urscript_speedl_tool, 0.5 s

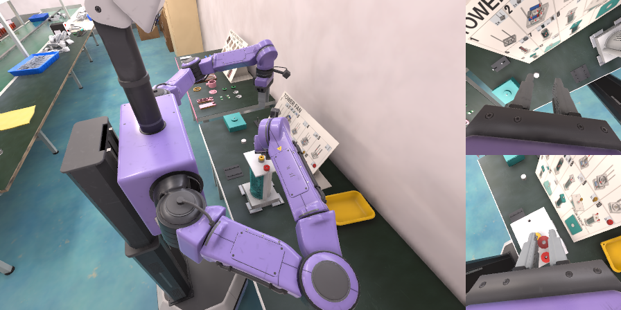R 83 535 572, 1 82 57, 100 -1 0, 22. L 101 529 883, 0 100 -1, -44 -1 -90, 35. Base. Camera 812, -5 69 72, 100 7 0

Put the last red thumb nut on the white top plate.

speedl(in_tool([0.070, -0.038, 0.050, 0.02, -0.01, -0.04]), a=5) # right
rq_move(254) # right
speedl(in_tool([0.000, 0.000, 0.000, 0.00, 0.00, 0.00]), a=5) # left
rq_move(159) # left
set_base([0.000, 0.000, 0.000])
